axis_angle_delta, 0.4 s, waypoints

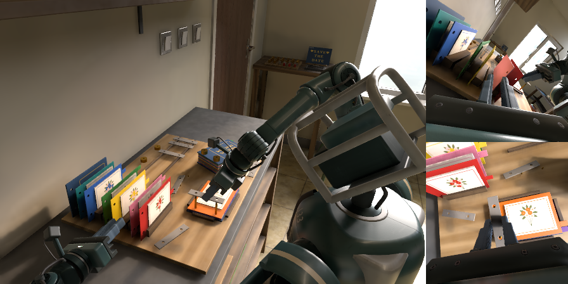R 394 54 87, 49 19 -85, 37 -93 0, 21. L 474 300 81, 37 -93 -1, -84 -34 42, 16. Base. Camera -79 580 625, 59 -66 -47, -73 -68 4

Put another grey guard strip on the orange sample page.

right position: 0.0 0.0 0.0; rotation: 0.21 0.80 0.57 0.1; gripper: 0.0
left position: 14.5 4.8 -1.9; rotation: 0.23 -0.97 -0.02 23.9
base: 0.0 0.0 0.0
